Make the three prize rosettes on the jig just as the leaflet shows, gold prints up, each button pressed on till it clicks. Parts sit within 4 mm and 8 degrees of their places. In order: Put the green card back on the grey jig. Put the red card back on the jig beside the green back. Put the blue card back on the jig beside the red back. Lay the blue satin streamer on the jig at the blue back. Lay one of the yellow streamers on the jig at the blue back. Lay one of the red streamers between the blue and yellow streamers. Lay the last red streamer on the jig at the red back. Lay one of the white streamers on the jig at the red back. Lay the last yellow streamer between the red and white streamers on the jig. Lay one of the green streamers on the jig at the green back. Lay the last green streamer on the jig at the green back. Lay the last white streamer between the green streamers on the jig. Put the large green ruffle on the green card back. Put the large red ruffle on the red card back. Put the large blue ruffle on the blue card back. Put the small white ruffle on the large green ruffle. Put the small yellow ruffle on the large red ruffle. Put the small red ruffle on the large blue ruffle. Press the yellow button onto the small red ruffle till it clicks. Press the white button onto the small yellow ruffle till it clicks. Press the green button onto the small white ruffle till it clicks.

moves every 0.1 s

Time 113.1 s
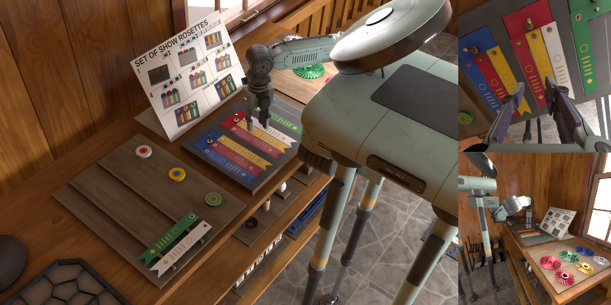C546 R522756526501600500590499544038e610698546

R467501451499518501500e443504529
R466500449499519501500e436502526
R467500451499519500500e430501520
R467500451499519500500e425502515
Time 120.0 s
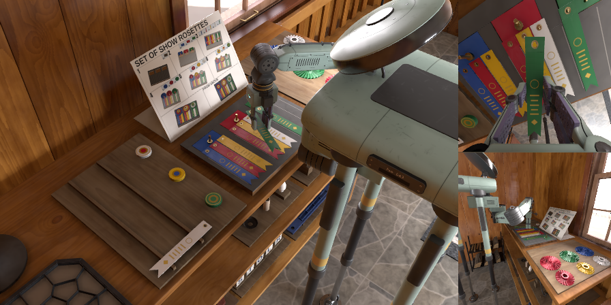C546 R528757533500600498592500540030e614713549

R533500548500484499500e539494470
R532500548501484500500e533492471
R533500549501483500500e528490472
R532500548501483500500e521498479
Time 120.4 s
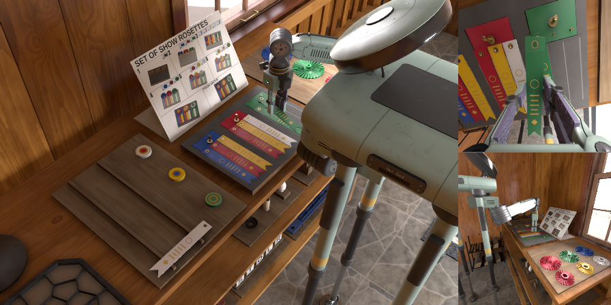C546 R542757553501600498580501560030e628711537

R532502547501483499500e516509487
R529511544501485499500e511519494
R526522539501487500500e508521496
R516528525500491500500
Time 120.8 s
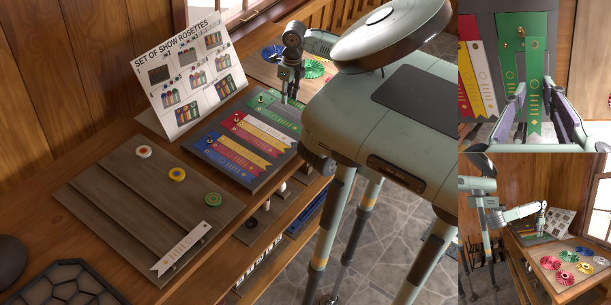C546 R554762569501600498567501575030e634717533

R508528512
R501519503
R499508501
hold
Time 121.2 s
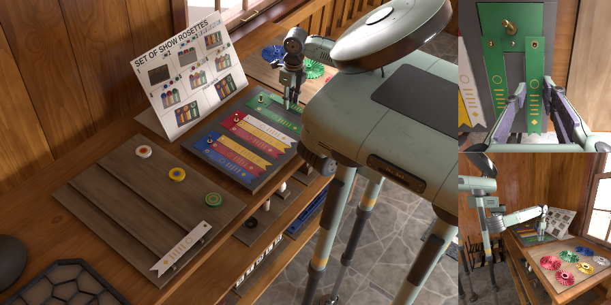C546 R555769571501600498565501576030e635722533

hold
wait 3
R500502500
R499505501
R499507501
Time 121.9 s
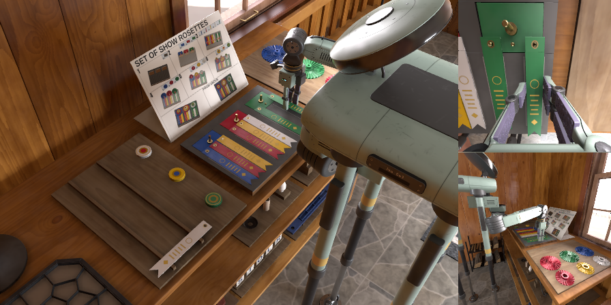C546 R555769571501600498565500576030e634723533

R499506501
R500504500
hold
hold
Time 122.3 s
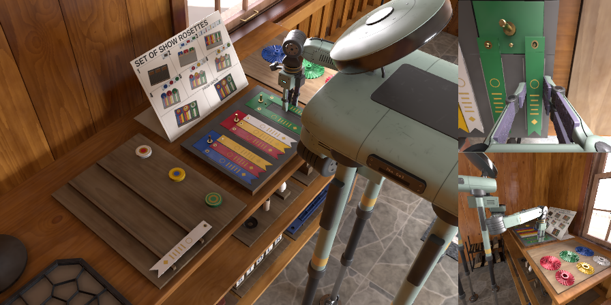C546 R555771571501600498565500576030e634724533

hold
R500500500501500500508
hold
hold
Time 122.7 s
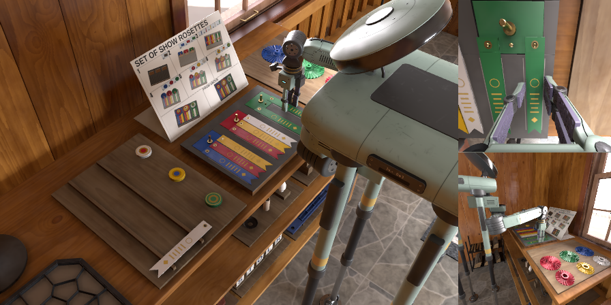C546 R555771571501600499565500576038e635724533

hold
hold
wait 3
R500485499
R498470496500501500500e497481500
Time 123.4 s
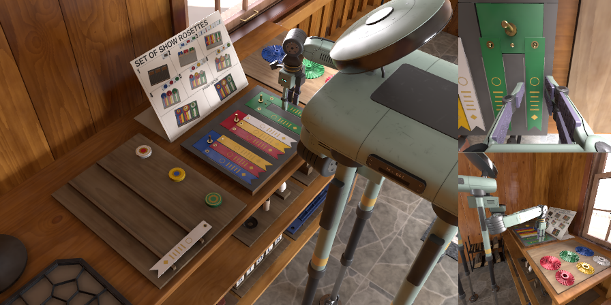C546 R555767571501600499565500576038e635723533

R491463484500505500500e495473500
R483468470499509500500e492475502
R476480458499513500500e492479503
R473493453500515500500e490483505
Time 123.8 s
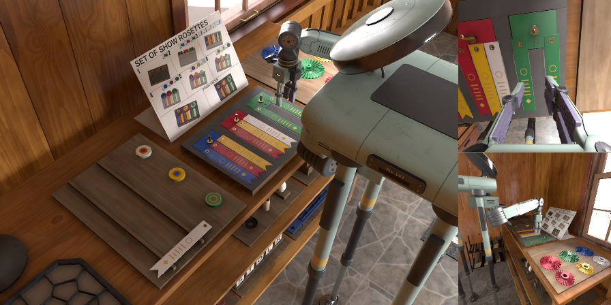C546 R547757558501600499575500566038e632713533

R471500450500516500500e487482507
R470501450499516500500e485478508
R471500450499516500500e481475509
R471500449499516501500e477474510
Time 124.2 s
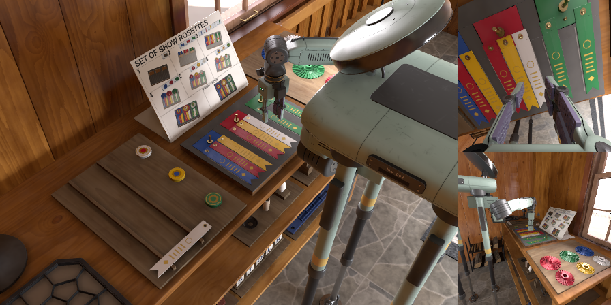C546 R535756538502600500588499547038e626704536

R471500449499516501500e470483517
R470501450499516501500e463490524
R470501449499516501500e454499530
R470500449500516500500e445501534
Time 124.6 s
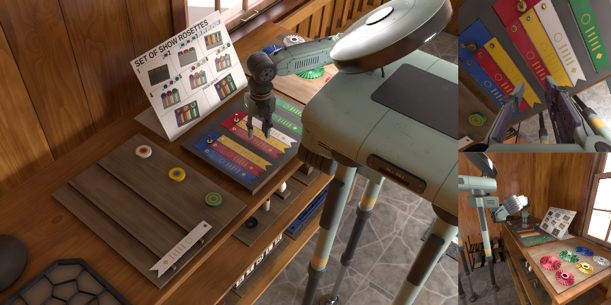C546 R523756517501600499597499526038e611698545

R471500449499516500500e437500530
R471501451499516501500e432500525
R470501449499516501500e422503522
R470500449499516501500e416507517
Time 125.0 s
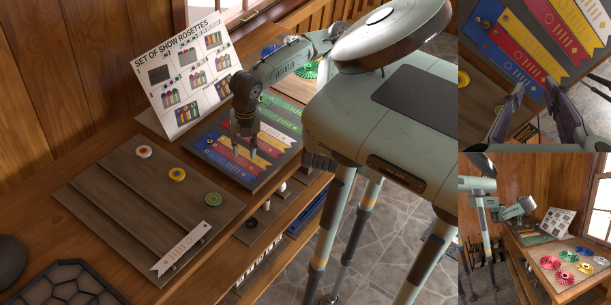C546 R511757497501600500600500503038e583697556

R470500448499516500500e410508509
R471500450500516500500e414502497
R470500449500516501500e416502488
R470500450500516501500e420505481
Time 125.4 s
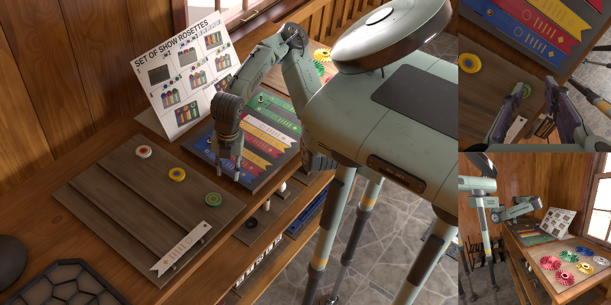C546 R499757476500600500598500481038e547698556

R471500450499516500500e425508476
R471500450499516500500e432503469
R471500450500516501500e438503464
R471500450500516501500e444503460
